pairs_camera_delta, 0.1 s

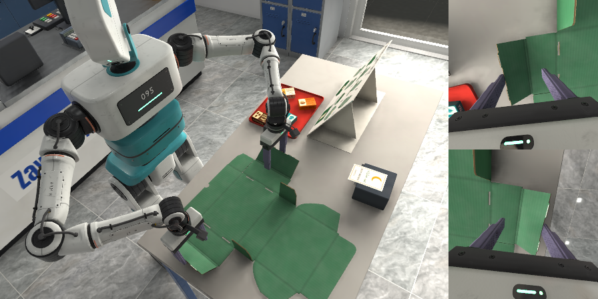R -101 323 1043, 14 62 77, -64 65 -41, 91. L 198 33 1244, 10 67 74, -65 60 -46, 91. Base. Camera 1818, -12 -65 -75

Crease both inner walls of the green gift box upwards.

R: position x=+8 y=-21 z=-6 rotation rx=+0.4 ry=+0.1 rz=-0.4 grip=-1 | L: position x=-13 y=-1 z=-20 rotation rx=-0.5 ry=-0.2 rz=+0.5 grip=-1 | base forward=+0 left=+0 turn_left=+0.0
